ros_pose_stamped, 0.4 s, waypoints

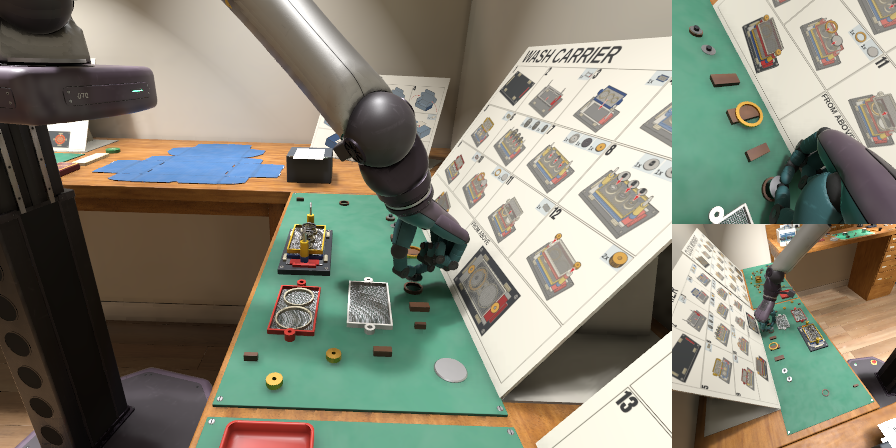R 696 -62 904, -6 -6 -100, 71 70 -9, 0, tips 18 36 106, 19 54 108, 7 45 65, -10 41 58, -21 41 52. Base. Camera 690 -547 1186, -21 89 -39, 97 24 3
pose: {position: {x: 0.6960, y: -0.0623, z: 0.9040}, orientation: {x: -0.384, y: -0.922, z: 0.040, w: 0.015}}
gripper: {position: 0.0000}
thumb: {thumb_x: 0.0178, thumb_y: 0.0355, thumb_z: 0.1064}
index: {index_x: 0.0193, index_y: 0.0535, index_z: 0.1077}
middle: {middle_x: 0.0066, middle_y: 0.0445, middle_z: 0.0650}
ring: {ring_x: -0.0102, ring_y: 0.0411, ring_z: 0.0579}
little: {little_x: -0.0213, little_y: 0.0411, little_z: 0.0525}
base: {forward: 0.0000, left: 0.0000, turn_left: 0.000}

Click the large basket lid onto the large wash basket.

pose: {position: {x: 0.6916, y: -0.0598, z: 0.9131}, orientation: {x: -0.384, y: -0.923, z: 0.040, w: 0.015}}
thumb: {thumb_x: 0.0183, thumb_y: 0.0395, thumb_z: 0.1044}
index: {index_x: 0.0191, index_y: 0.0506, index_z: 0.1062}
middle: {middle_x: 0.0066, middle_y: 0.0444, middle_z: 0.0640}
ring: {ring_x: -0.0103, ring_y: 0.0421, ring_z: 0.0573}
little: {little_x: -0.0208, little_y: 0.0410, little_z: 0.0524}
base: {forward: -0.0002, left: 0.0000, turn_left: 0.000}
